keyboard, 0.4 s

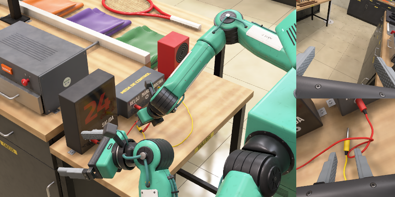R -36 1123 1340, -34 82 47, 81 0 58, 32. L -186 779 818, -89 29 36, 35 -9 93, 110. Base. Camera 2040, -1 60 80, 100 2 0

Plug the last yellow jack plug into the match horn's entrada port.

R> a3 f8 w6 q3 x4
